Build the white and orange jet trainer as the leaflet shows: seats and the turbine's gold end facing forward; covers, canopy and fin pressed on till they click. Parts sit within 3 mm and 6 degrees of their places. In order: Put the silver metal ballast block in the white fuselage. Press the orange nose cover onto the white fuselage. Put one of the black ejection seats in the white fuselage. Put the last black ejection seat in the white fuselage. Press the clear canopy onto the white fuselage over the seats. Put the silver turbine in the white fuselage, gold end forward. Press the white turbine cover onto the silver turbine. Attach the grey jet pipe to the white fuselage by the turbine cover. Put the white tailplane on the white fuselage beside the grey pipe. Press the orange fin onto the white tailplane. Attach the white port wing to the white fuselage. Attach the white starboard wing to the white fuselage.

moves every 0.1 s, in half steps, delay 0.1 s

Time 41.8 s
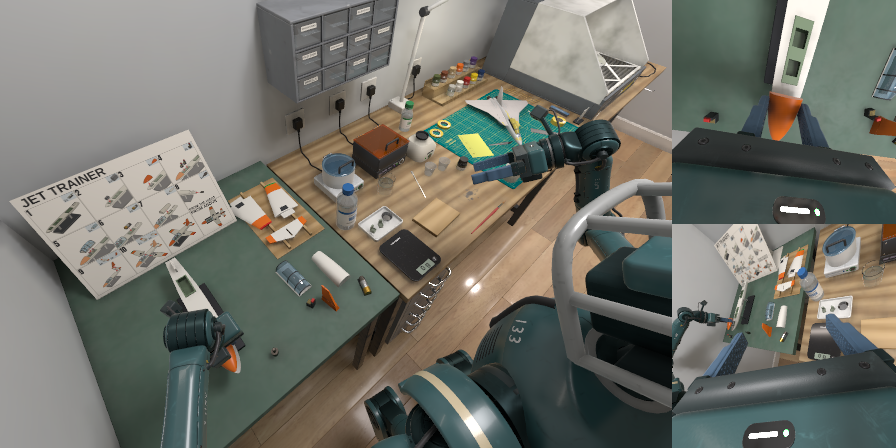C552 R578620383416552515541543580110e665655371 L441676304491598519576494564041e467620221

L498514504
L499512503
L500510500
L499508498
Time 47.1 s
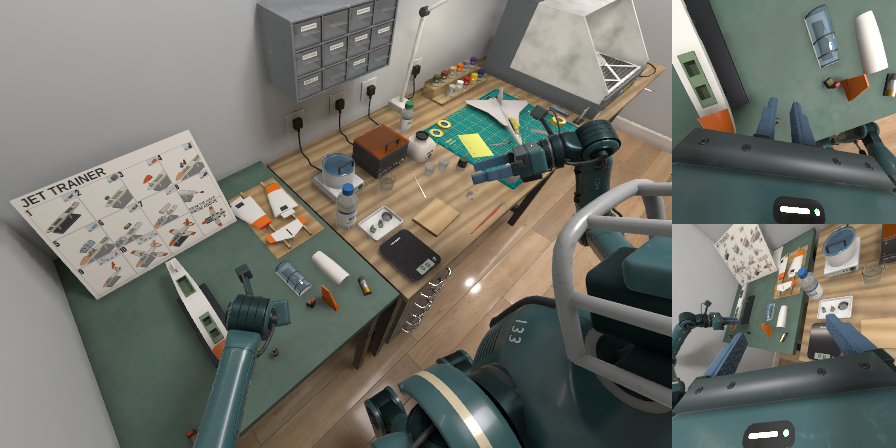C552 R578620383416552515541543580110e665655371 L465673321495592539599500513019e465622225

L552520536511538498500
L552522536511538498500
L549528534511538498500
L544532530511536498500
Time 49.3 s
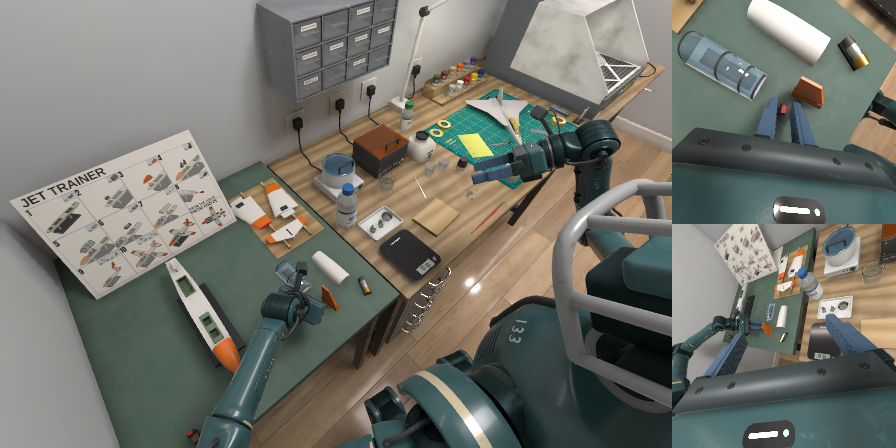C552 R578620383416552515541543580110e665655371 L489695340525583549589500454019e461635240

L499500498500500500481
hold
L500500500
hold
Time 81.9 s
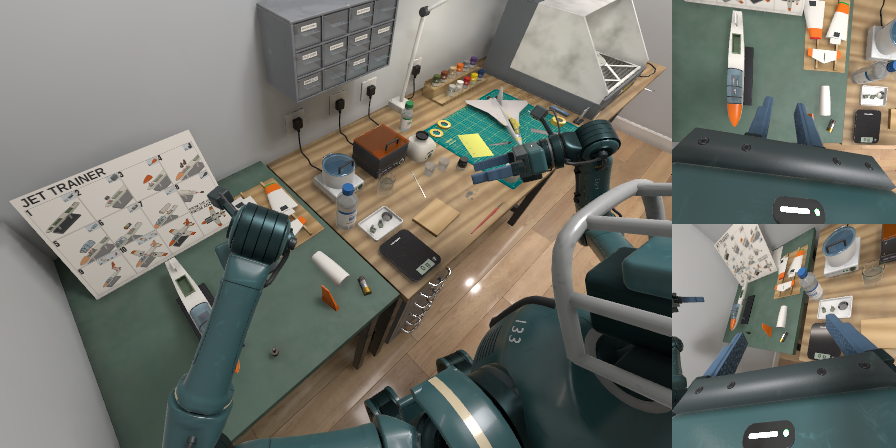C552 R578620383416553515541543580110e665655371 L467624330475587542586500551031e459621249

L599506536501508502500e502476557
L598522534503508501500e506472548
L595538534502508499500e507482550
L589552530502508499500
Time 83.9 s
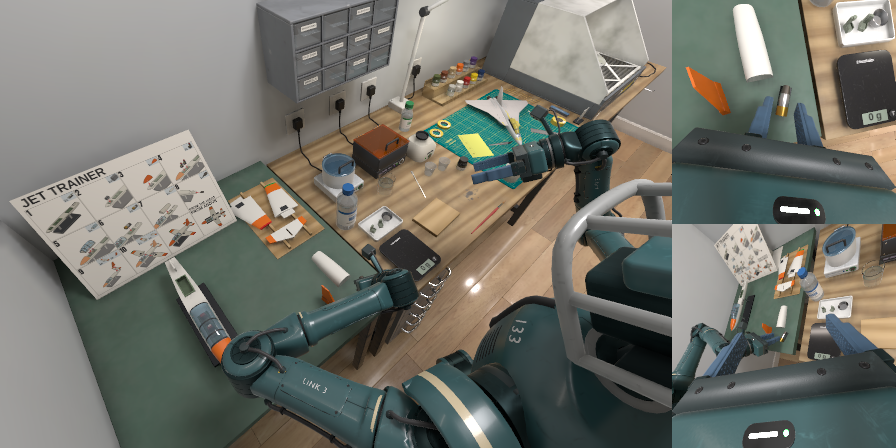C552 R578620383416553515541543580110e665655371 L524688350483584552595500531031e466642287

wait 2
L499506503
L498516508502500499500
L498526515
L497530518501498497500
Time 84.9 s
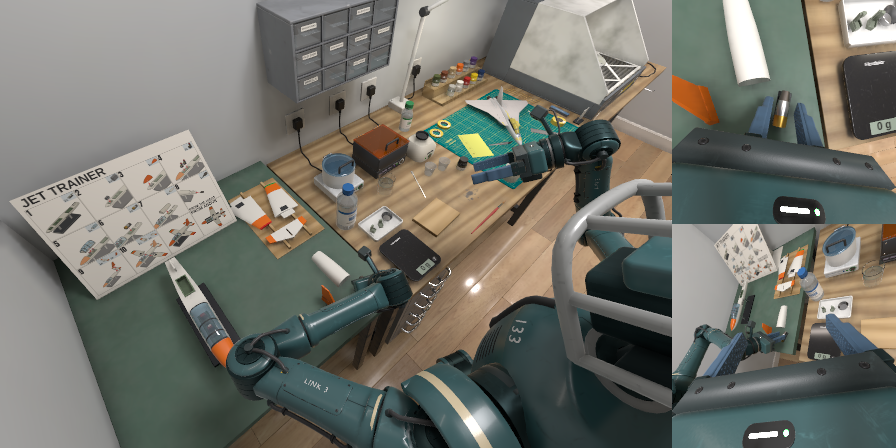C552 R578620383416553515541543580110e665655371 L523695354484584552595498532031e468646287

hold
hold
L500500500500500500469
hold
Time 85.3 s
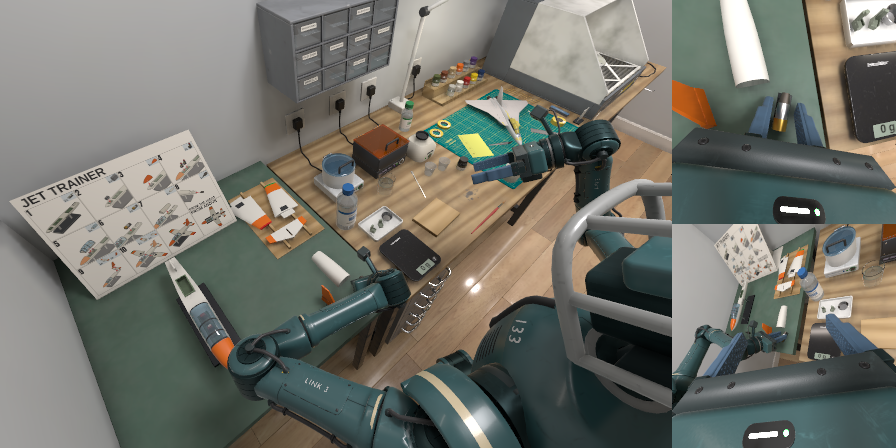C552 R578620383416552515541543580110e665655371 L523696355484584552595498532031e468647287

hold
hold
hold
hold
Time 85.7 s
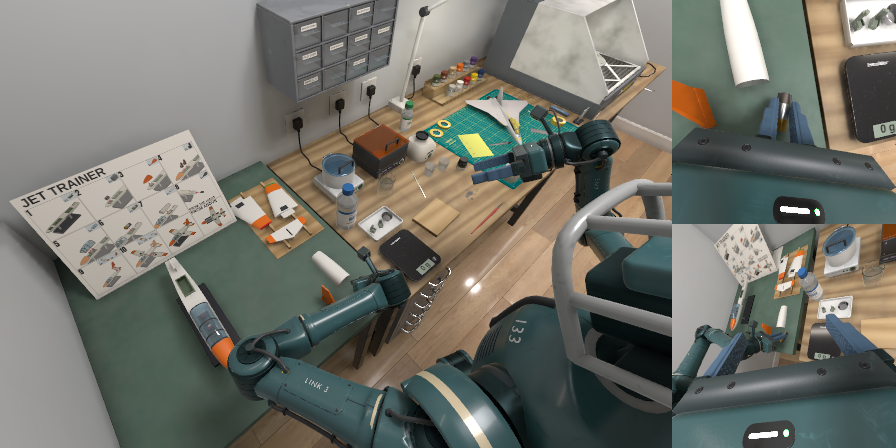C552 R578620383416552515541543580110e665655371 L523696355484584552595498532016e468647287

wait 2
L498494501
L496484500
L488466500
L476452498500496500500e486468488
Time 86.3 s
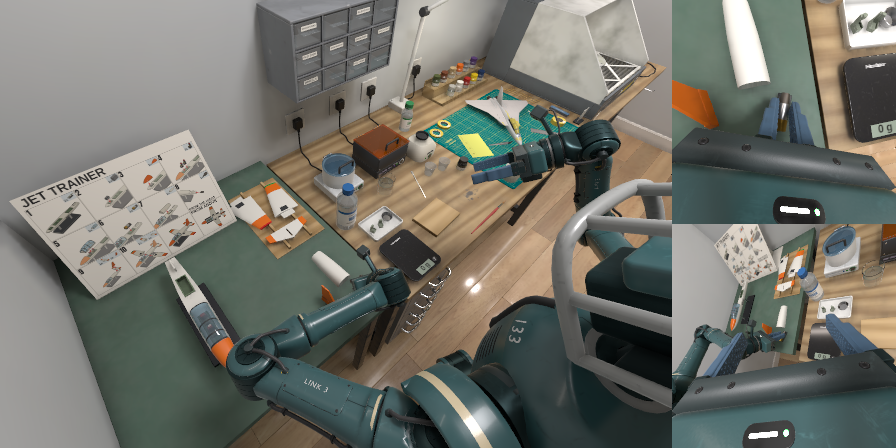C552 R578620383416552515541543580110e665655371 L522694355484584552595498532016e467646286

L454440497501494497500e480456470
L434436495501492497500
L416438492499492498500
L406446491499492498500
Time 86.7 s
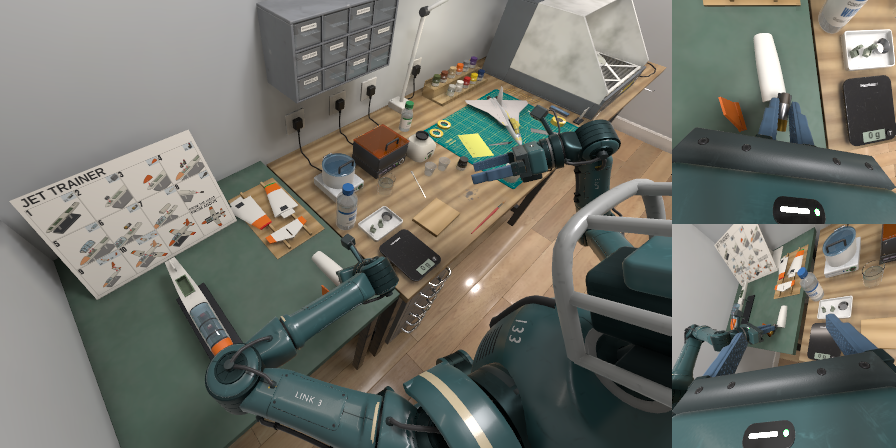C552 R578620383416552515541543580110e665655371 L511681354483584552593497536016e463638280

L399454491499490498500
L394462492501490497500
L393468493502490499500
L392472491500490500500
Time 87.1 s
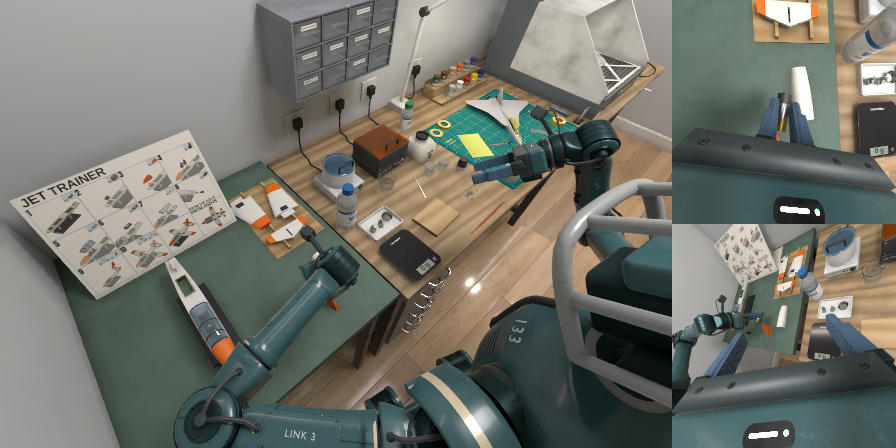C552 R578620383416552515541543580110e665655371 L489672352481584550590496543016e459632264

L392476491499490498500
L392480491499490498500
L389484490501490497500
L389488490502490499500e501488467
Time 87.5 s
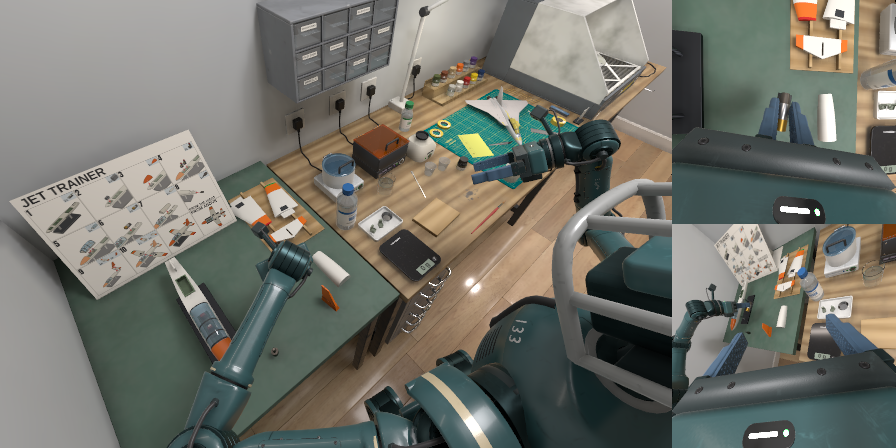C552 R578620383416552515541543580110e665655371 L466667350478585548587495549016e458629252

L389492490500490500500e501488478
L389494490499490498500
L389500490501490497500
L389504490502490499500
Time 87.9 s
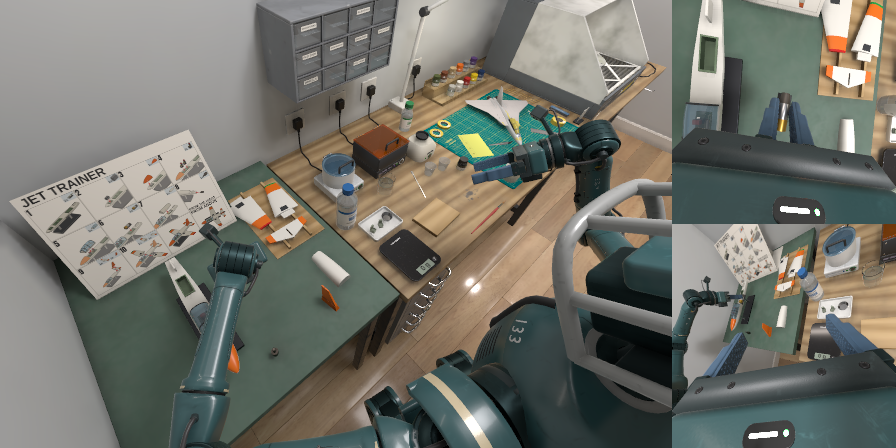C552 R578620383416552515541543580110e665655371 L442666348476585546583493555016e459627248

L391510489500490500500
L393516490499490498500
L404524493500492500500
L420528495502492499500
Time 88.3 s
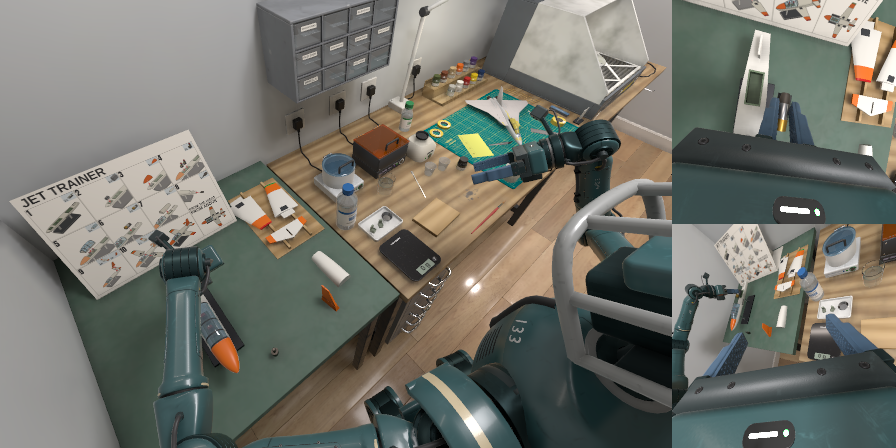C552 R578620383416552515541543580110e665655371 L422668346475586545580492560016e459628250

L441524496
L466516497500496500500
L486508499
hold
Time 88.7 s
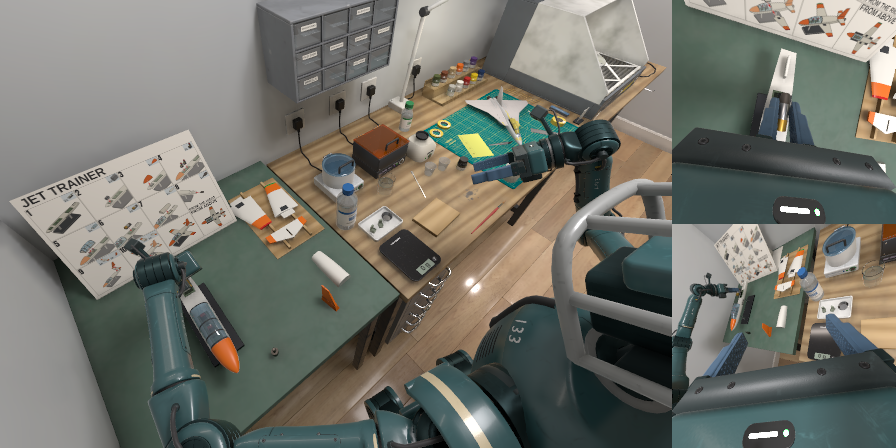C552 R578620383416553515541543580110e665655371 L408673345473586544577491563016e458630254

hold
L500500500
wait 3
L502502499
L501506497
L501508497
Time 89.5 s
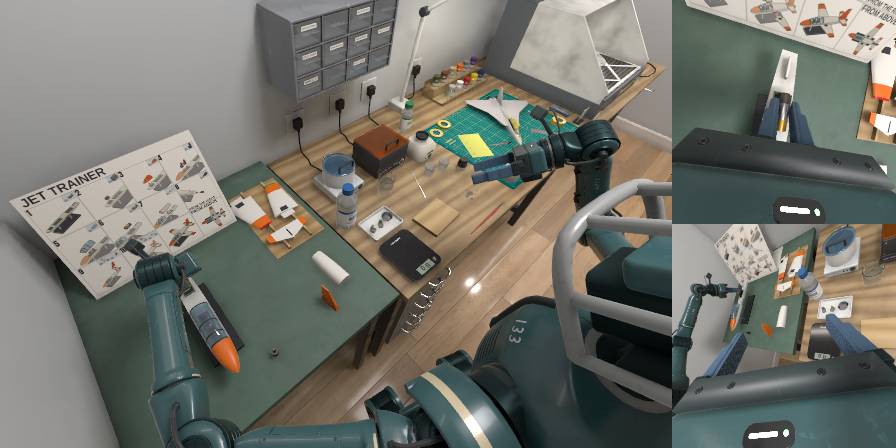C552 R578620383416552515541543580110e665655371 L408673345473586544577491564016e458630254

L499508498
L500508500
L500508500
L502508499
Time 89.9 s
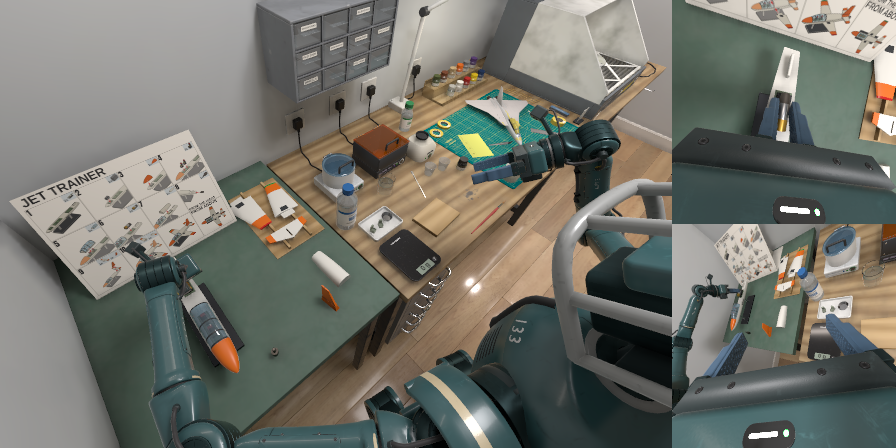C552 R578620383416552515541543580110e665655371 L408675345473586544577491564016e458630254

L500506500
L497504499
L496504500
L496504500500500500500
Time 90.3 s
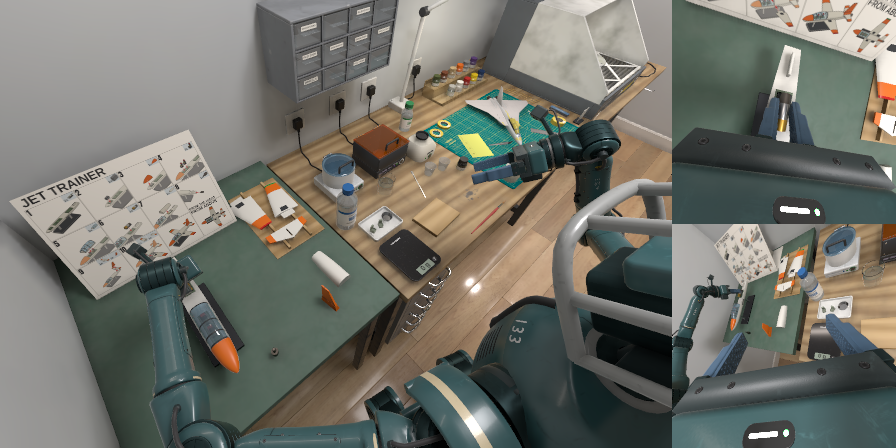C552 R578620383416552515541543580110e665655371 L408676345473585545577491564016e458631254

L496504500
L496502500
L496500500501500502500
L496502500499500505500
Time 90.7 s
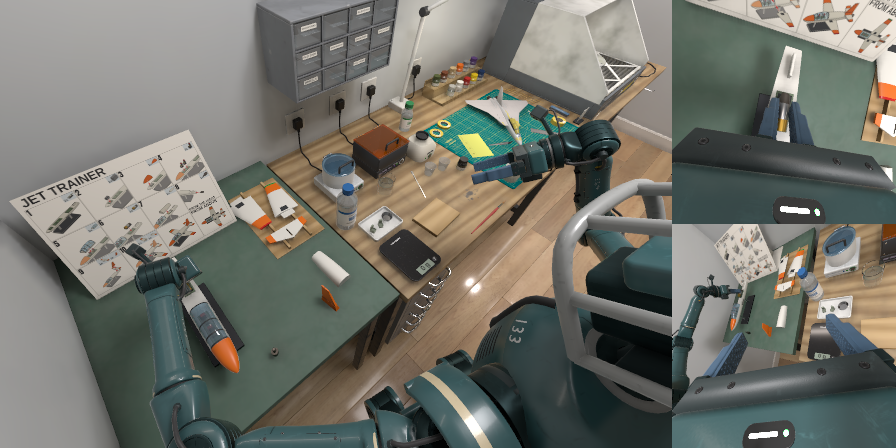C552 R578620383416552515541543580110e665655371 L407676345473585545577491563015e458631255

L500504500499500510500
L500506500497500511500
L502508499497500511500
L502512499498500508500
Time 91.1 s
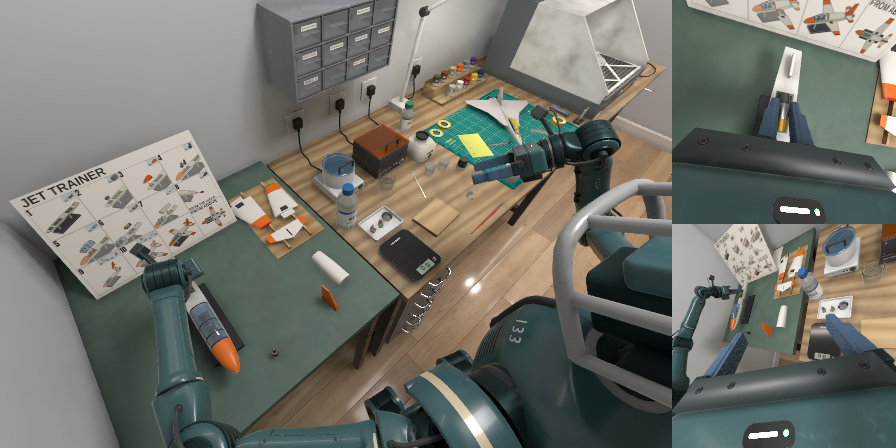C552 R578620383416552515541543580110e665655371 L407677345469584544577495564015e458631254

L502516499499500505500
L500512500
hold
hold
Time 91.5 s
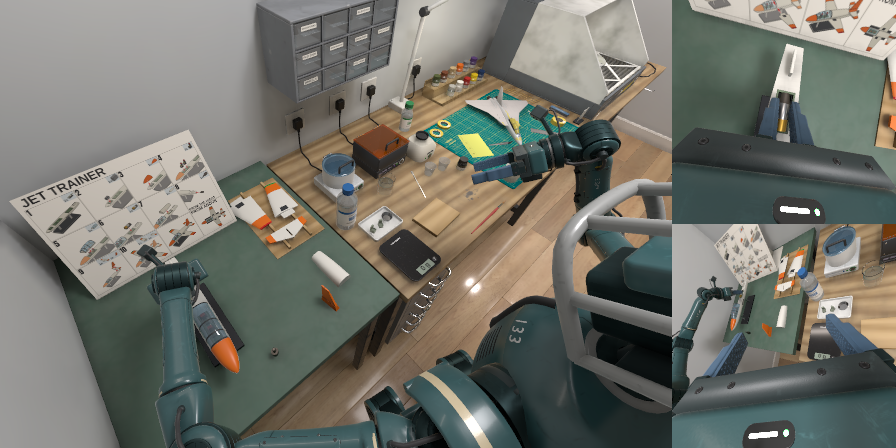C552 R578620383416552515541543580110e665655371 L408679345465583543577499564016e459631253

hold
hold
L500502500
L500500500499500498516
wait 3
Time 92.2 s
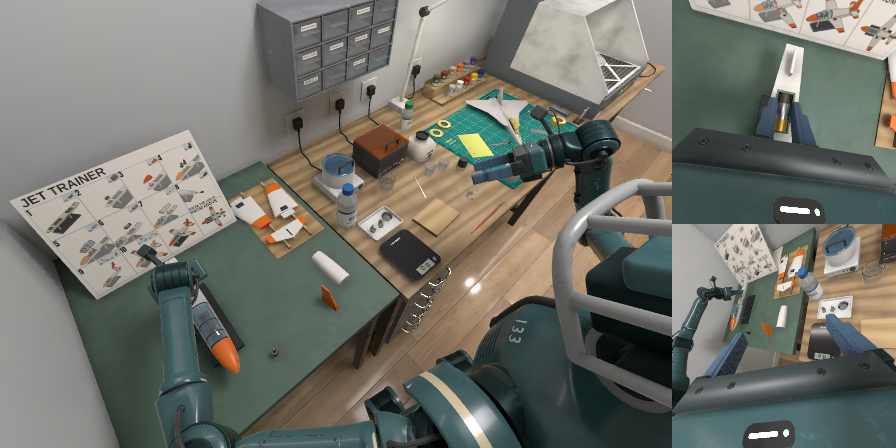C552 R578620383416552515541543580110e665655371 L408679345465584543577499564024e459631253

hold
L503492501
L509484499
L522476501498500501500
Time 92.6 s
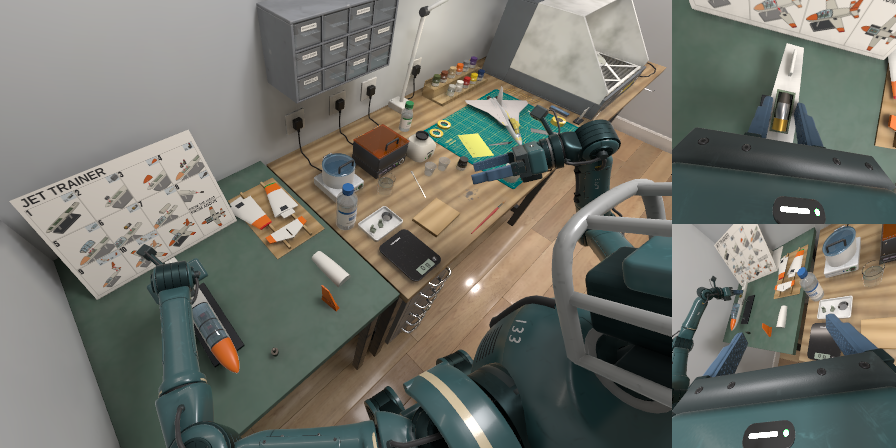C552 R578620383416553515541543580110e665655371 L408678345466584543577499564032e459631253

L538472505497500499500
L562474514496500498500
L582480520494498494530e499486505
L597490525494498494500
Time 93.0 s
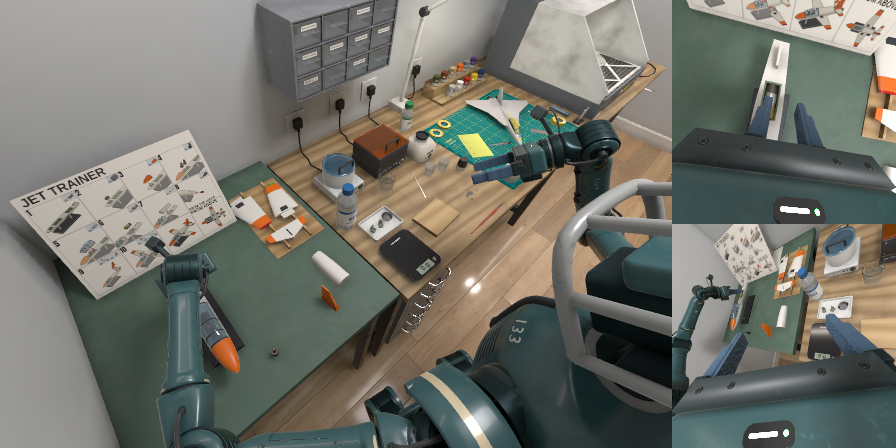C552 R578620383416552515541543580110e665655371 L416673346466584541577500564032e458630252

L602496529494498494500
L605504530491498494500
L605506530491498494500
L605510530494500494500
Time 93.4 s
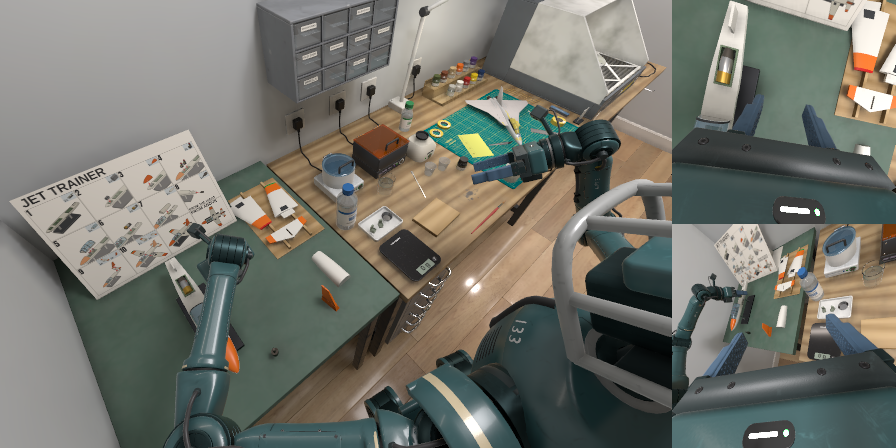C552 R578620383416553515541543580110e665655371 L437672352469588537576500565059e458629257

L604512528494500494500
L604516528493498492500
L604520528491498494500
L602524529492498495500e512504563
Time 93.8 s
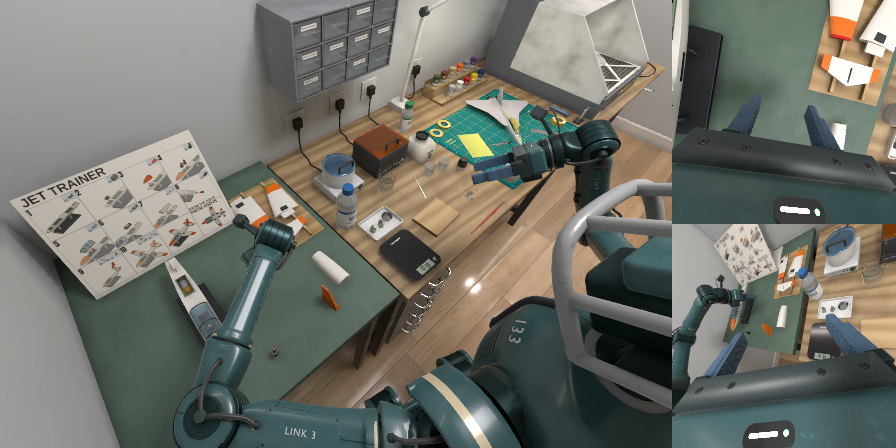C552 R578620383416553515541543580110e665655371 L460674358473591532575500566062e459630267

L601528528494498494500
L599532529494498494500
L595540526494500494500
L582546523494500494500
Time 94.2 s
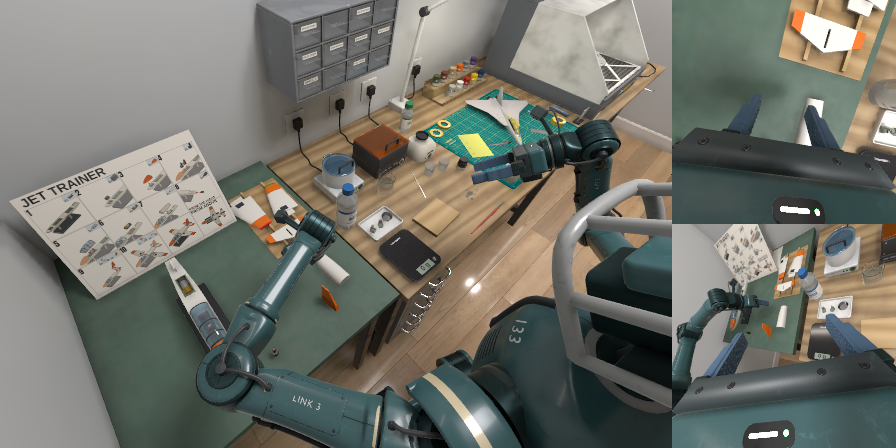C552 R578620383416553515541543580110e665655371 L481680364476593527574500567062e463632281

L566546516494498494500
L545536512
L529524508499500498500
L514512503
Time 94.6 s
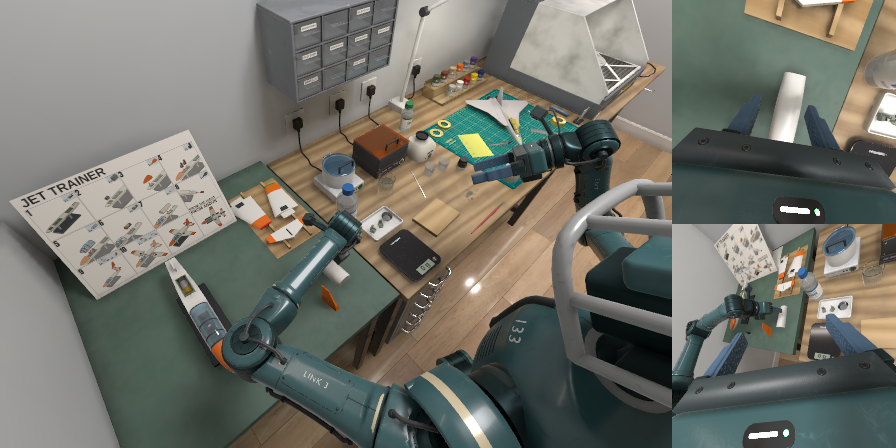C552 R578620383416553515541543580110e665655371 L496689368479595523574500568062e468637291

hold
hold
hold
hold
L498512504499500498500
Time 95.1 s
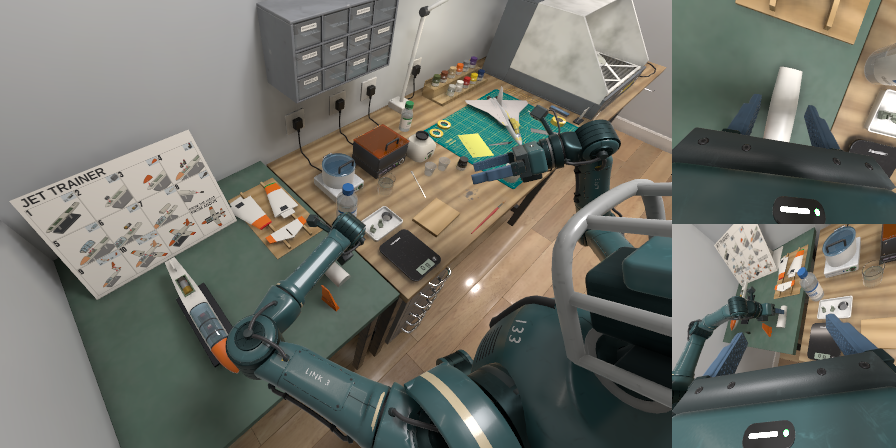C552 R578620383416552515541543580110e665655371 L497691368479595523574500567062e468638292

L498526508
L496536509
L495536510
L497528507498500501500
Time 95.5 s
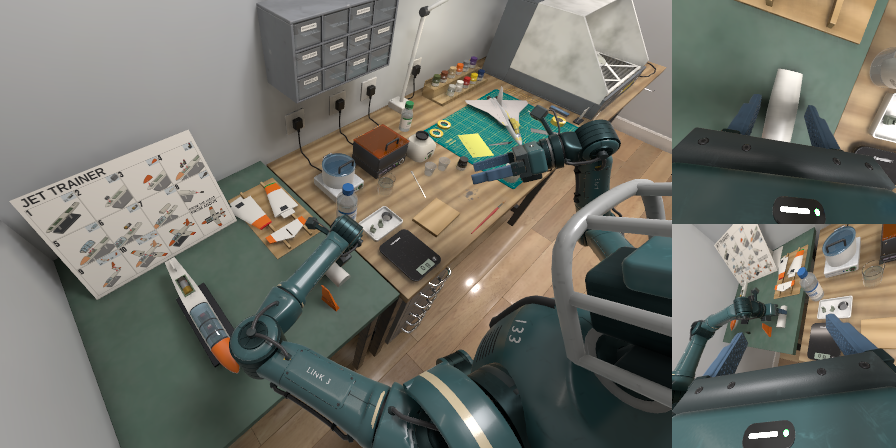C552 R578620383416553515541543580110e665655371 L497696370480595523574500568062e469640293

L496518505
L499508503500500500500
L498504501
hold
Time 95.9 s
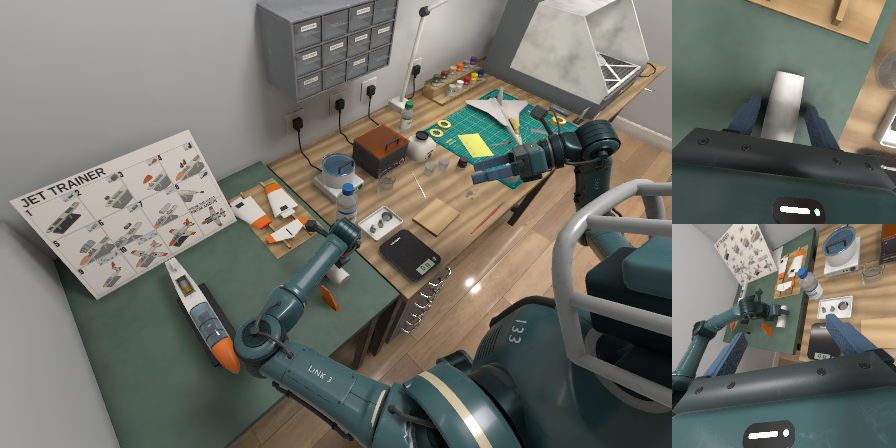C552 R578620383416553515541543580110e665655371 L496700371479595522574500568062e470642294

hold
L500500500500500500468
hold
hold
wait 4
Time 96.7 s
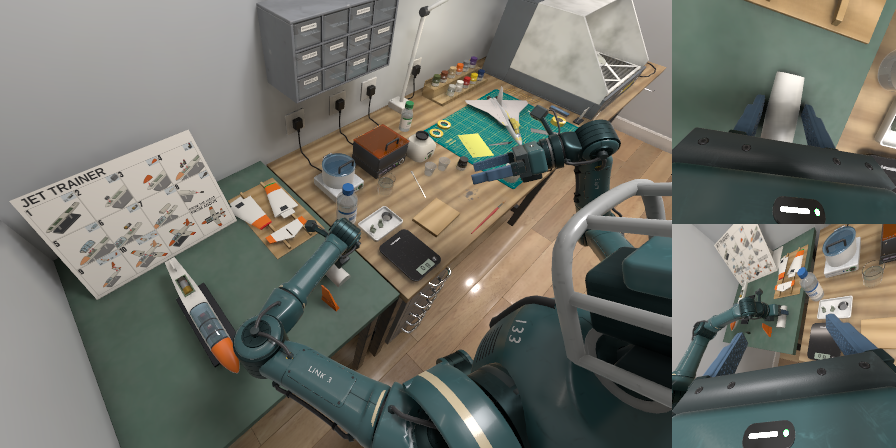C552 R578620383416552515541543580110e665655371 L496700371480595522574500568048e470642294

hold
hold
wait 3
L500494500
L499484498
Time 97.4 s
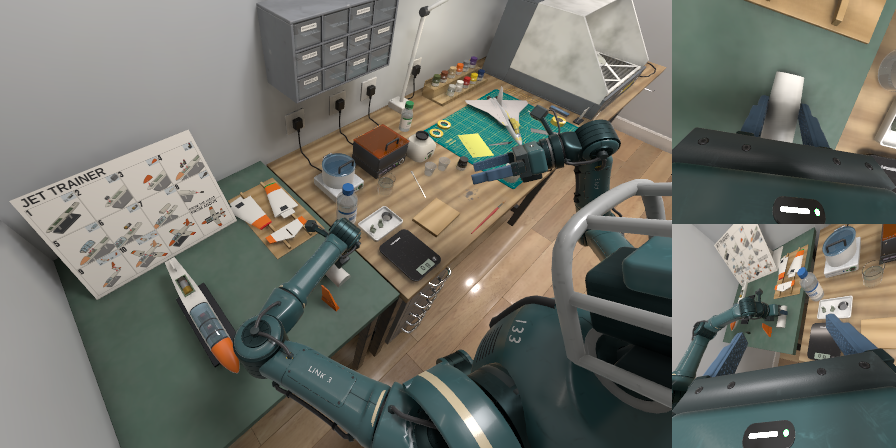C552 R578620383416552515541543580110e665655371 L496700371479595522574500568042e470642294

L493466497
L484448496
L469432491
L457422486501500497500
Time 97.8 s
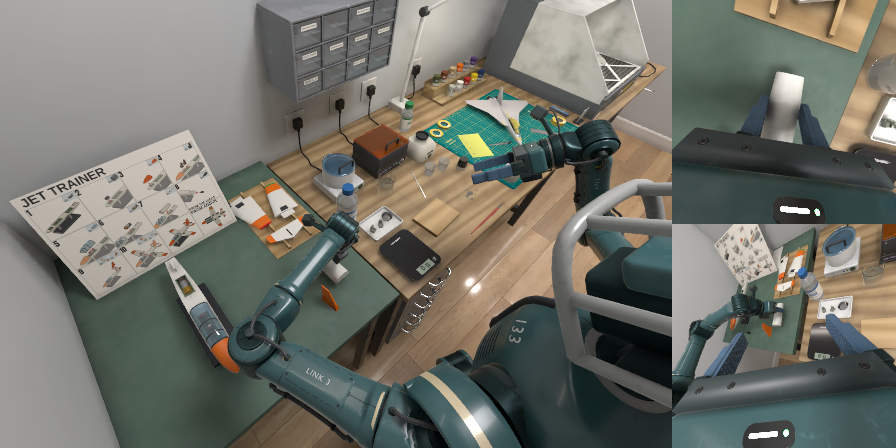C552 R578620383416552515541543580110e665655371 L494693370479595522574500568042e469639293

L442420481
L430426477499502498500e477460458
L421436473500502500500
L413442473502502499500
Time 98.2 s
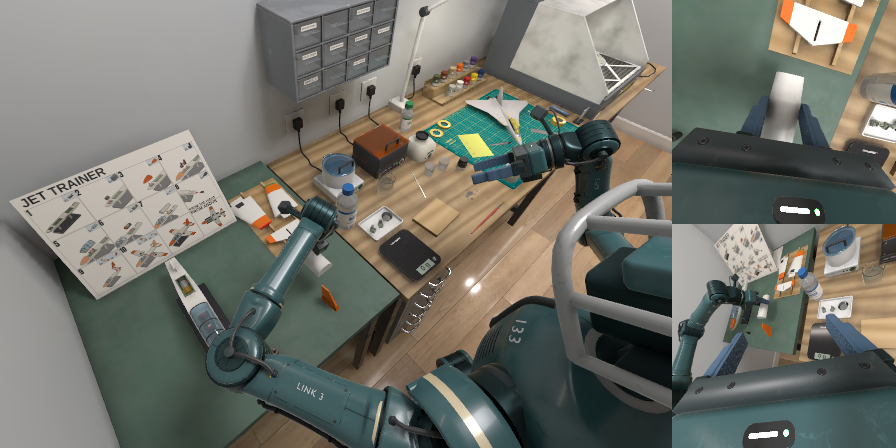C552 R578620383416552515541543580110e665655371 L481675366481596523574499567042e464631285

L410450471
L407458470
L403466467499502498500
L400470467
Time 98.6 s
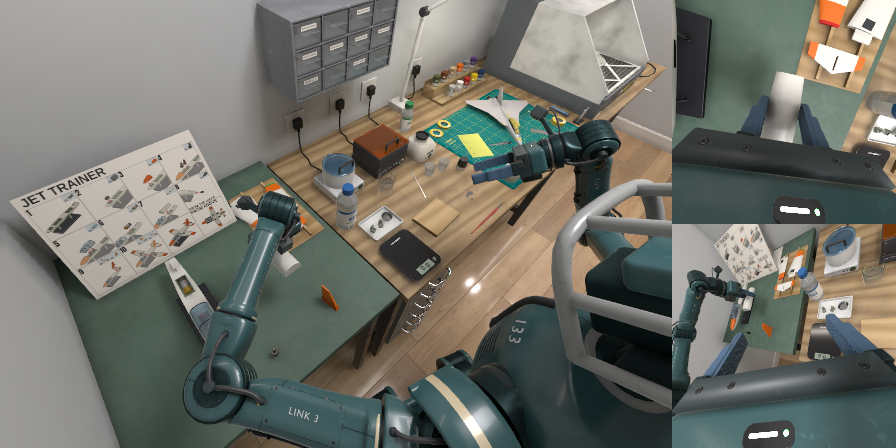C552 R578620383416552515541543580110e665655371 L461665360482595524575498566042e460627274

L400478467
L399484468502500499500
L398492466
L398498466502502499500
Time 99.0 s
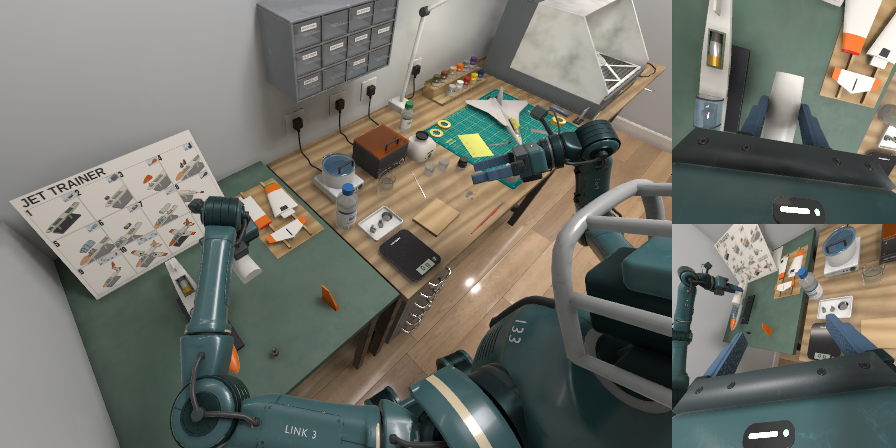C552 R578620383416552515541543580110e665655371 L442661353483596524576497565042e459626267

L399506468
L400514467
L403526467500500500500
L409538469500502500500
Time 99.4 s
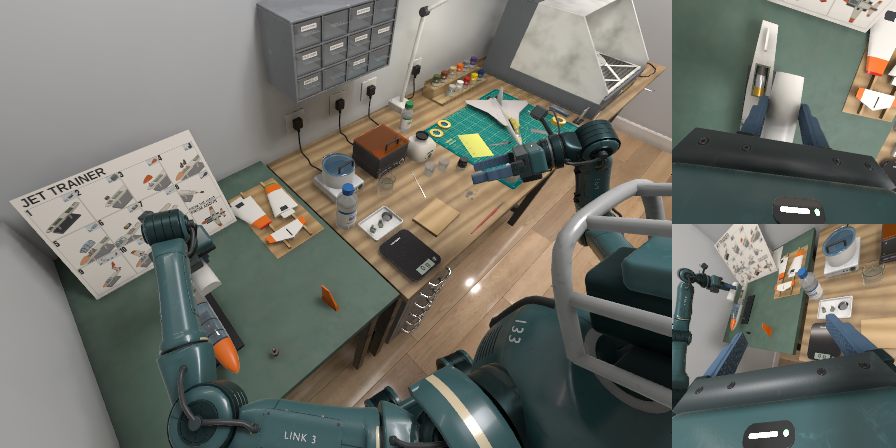C552 R578620383416552515541543580110e665655371 L418663345484596525576496565042e459626265

L422546475
L436546480
L457538486500500500500
L475526494
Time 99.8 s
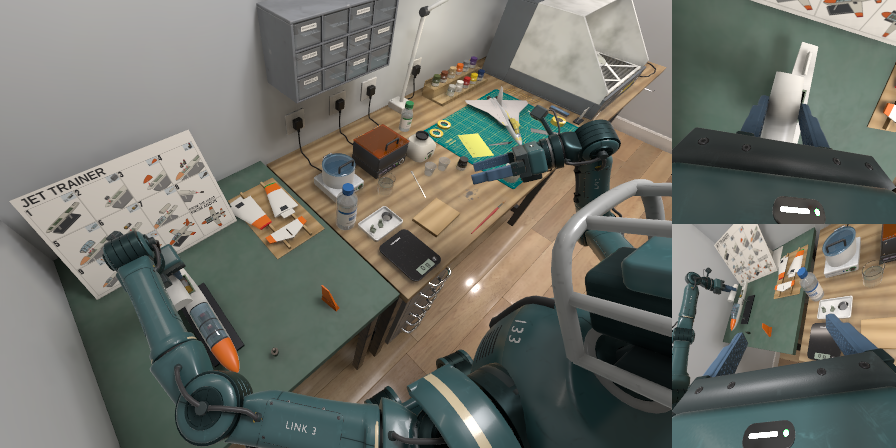C552 R578620383416553515541543580110e665655371 L402672340485596525577495564042e459628269

L490514499
hold
hold
hold
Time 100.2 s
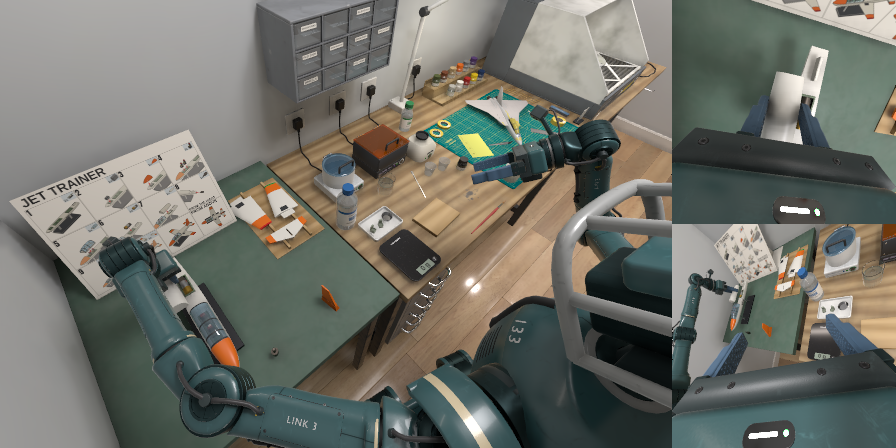C552 R578620383416552515541543580110e665655371 L400675340485596525577495564042e460629271

hold
L512500504
L522500510500502500500
L530500515
L533502515500502500500
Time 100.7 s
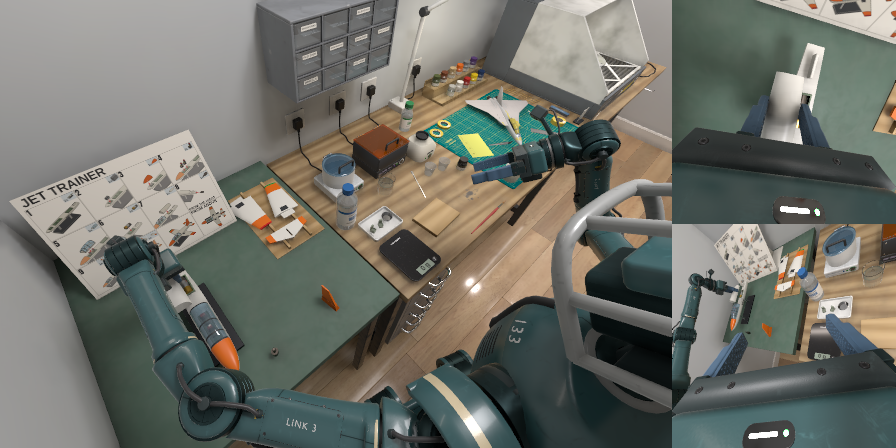C552 R578620383416552515541543580110e665655371 L402675341485596525577495563042e460629270

L529506513e497494490
L520512509e499498494
L509514504
L503518501
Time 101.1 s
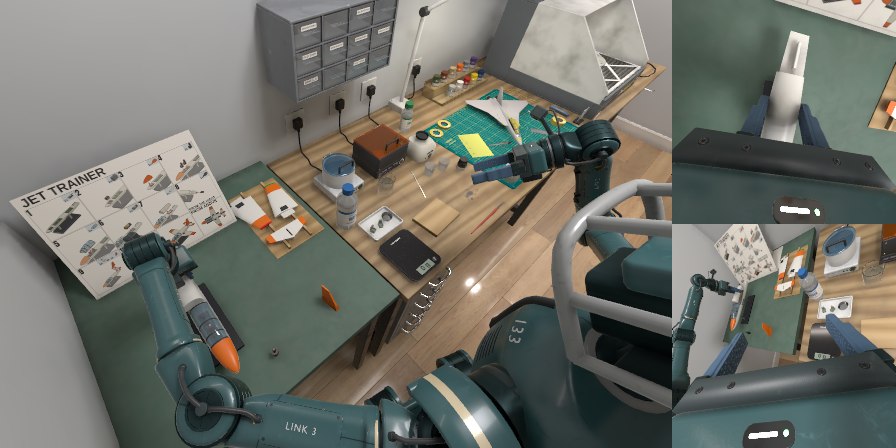C552 R578620383416552515541543580110e665655371 L408676343485596525578496563042e459629268

L500514500
L500510500
L500508500
L500510500
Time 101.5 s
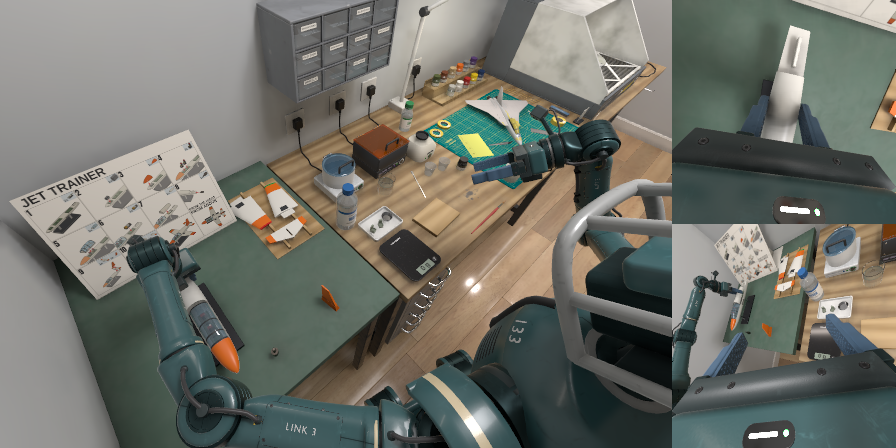C552 R578620383416552515541543580110e665655371 L408678343485596525578495563042e459630268

L502512499
L504512500
hold
L504510500
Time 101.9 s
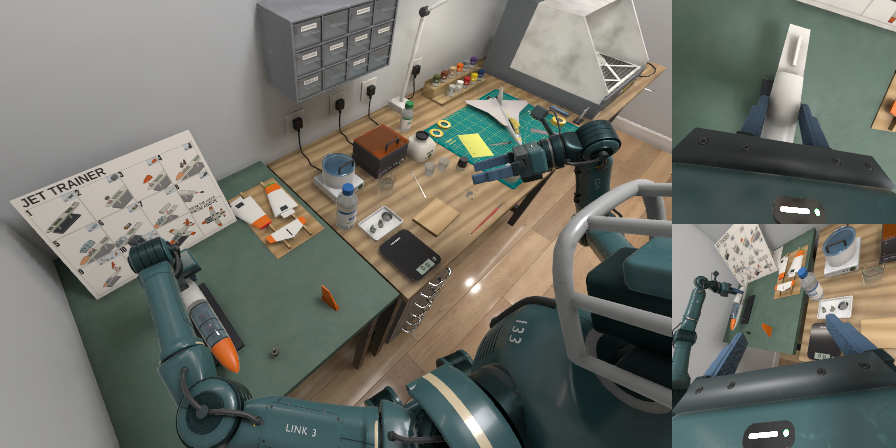C552 R578620383416552515541543581110e665655371 L409679343485596525578495563042e459630267

L504510500
L504508500
L504506500498502501500
L503506501499502503500
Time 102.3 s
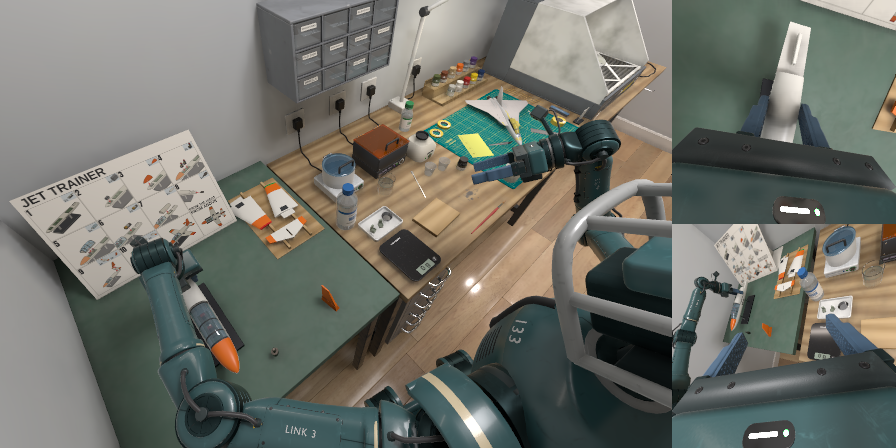C552 R578620383416552515541543580110e665655371 L409679343484595525578496563042e459630266

L503508501499502503500
L501508502498502504500
hold
L498508501
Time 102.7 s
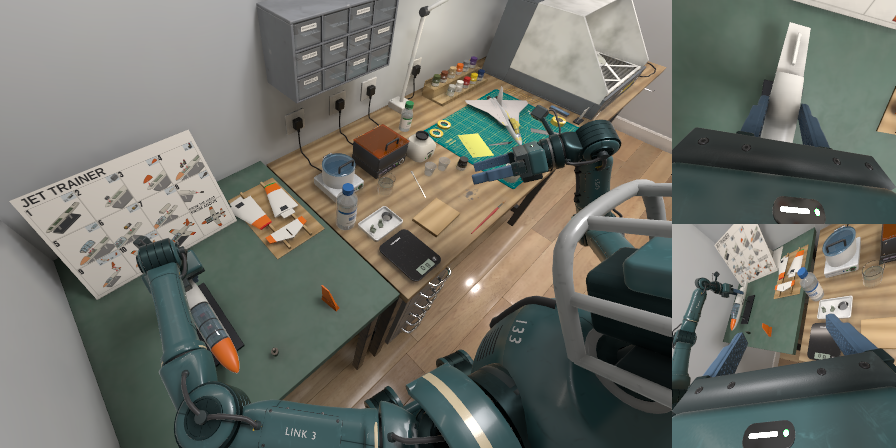C552 R579620383416552515541543581110e665655371 L409680343480595524578500563042e459631265

L499516503
L498524504500500500500
L498530504
L498536504
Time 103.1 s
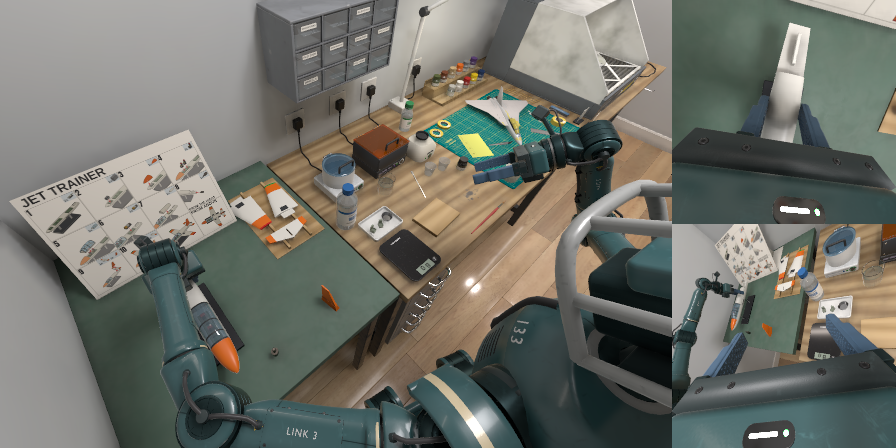C552 R579620382416552515541543581110e665655371 L409680343480595525578500563042e459631266

L496536505
hold
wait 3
L499516503
L500498500
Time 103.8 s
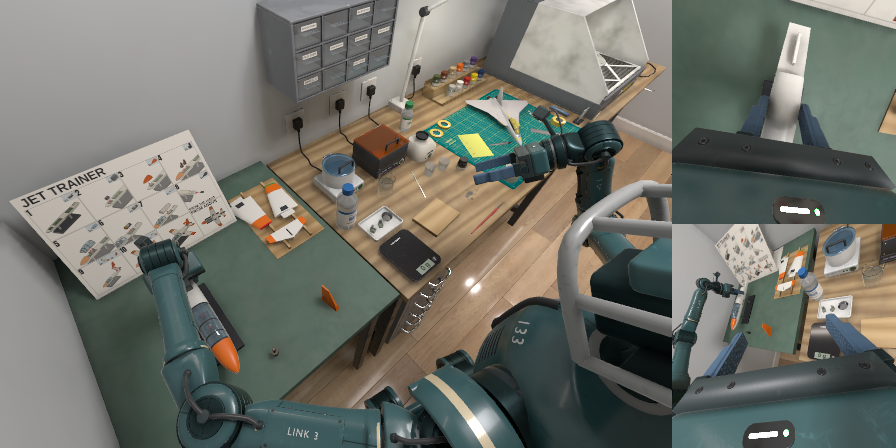C552 R579620382416552515541543581110e665655371 L409680343480595525578500563042e459631266

L501494502
L501492502
hold
hold
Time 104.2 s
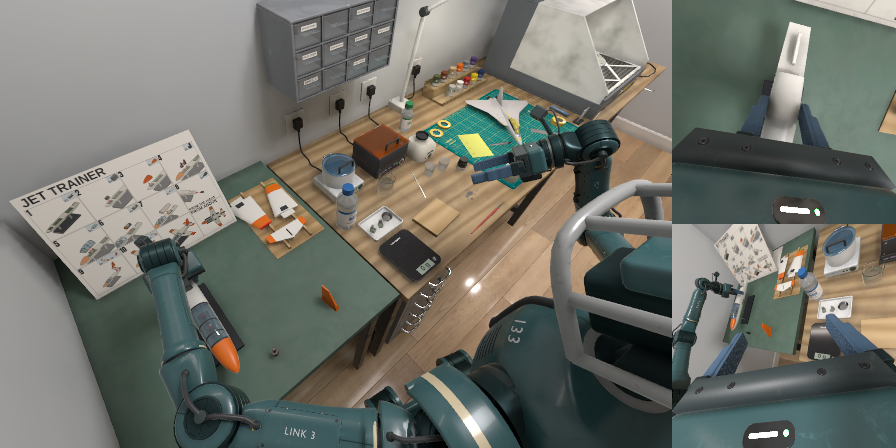C552 R578620383416553515541543580110e665655372 L409680343480595524578501563042e459631265

hold
L501496502
L501498502500500500519
hold
L500500500
L499504498
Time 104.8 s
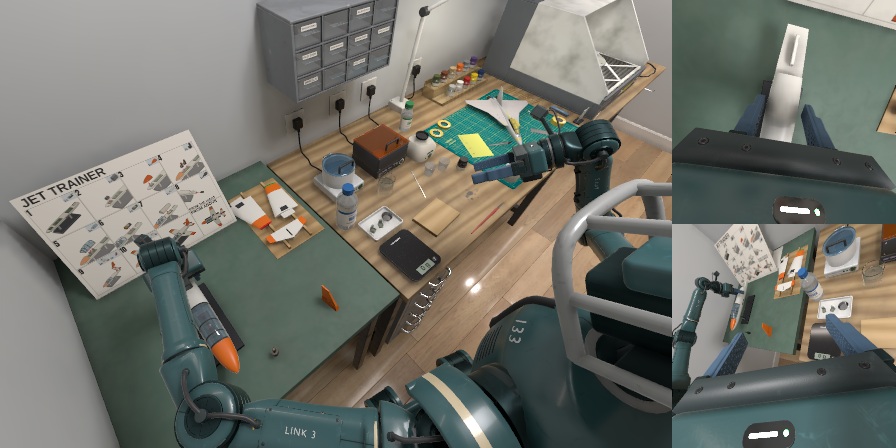C552 R578620383416552515541543580110e665655371 L409679344480595524578500562057e459630266

L499502498
L502494499
L502484496
L508468490503502501500
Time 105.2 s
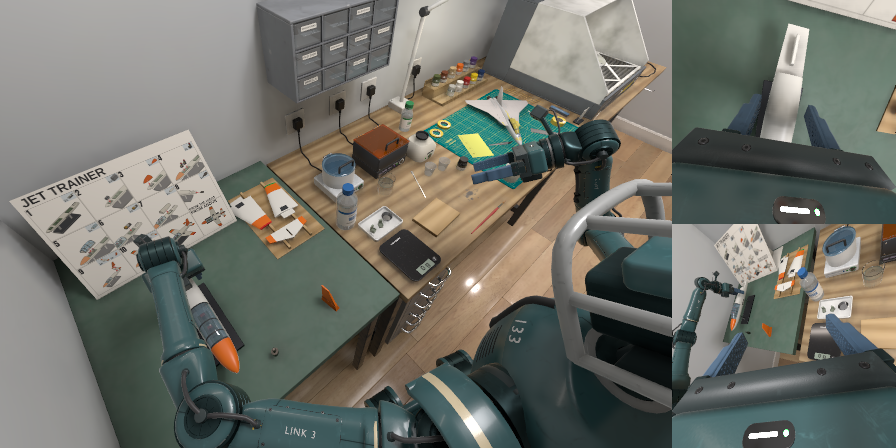C552 R578620383416552515541543580110e665655371 L409679343480595524578500562061e459630266

L518456484505506504500
L532446471509510506500
L544444461512512509469
L557448451517514509500
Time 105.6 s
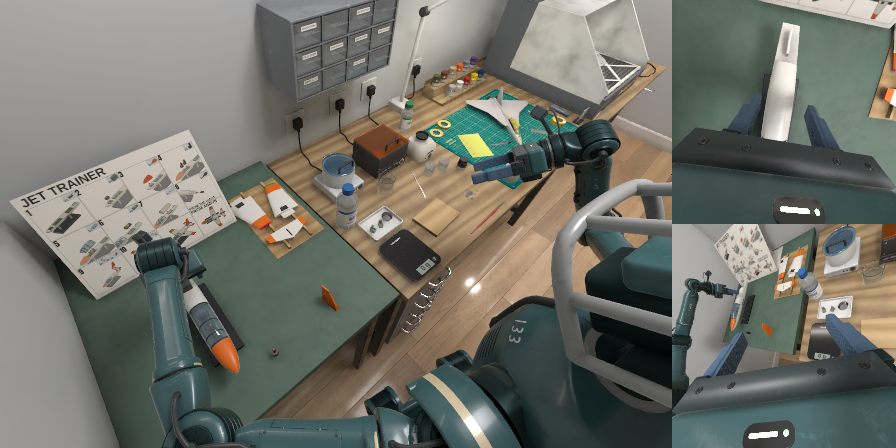C552 R578620383416552515541543580110e665655371 L414669339478593530581501558061e458628257

L567458445518518510500
L574468441518518510500
L578478439520518509500
L579486438521518508500
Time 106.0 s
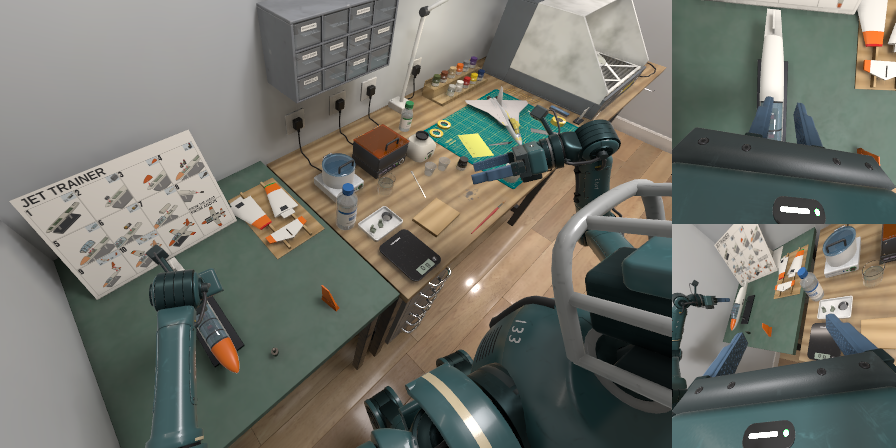C552 R578620383416552515541543580110e665655371 L429660327475586544588501548030e461625234

L579490438521518508500
L579498438520518506500e567484394
L579504438520518506500e578490397
L579512438520520506500e588492402
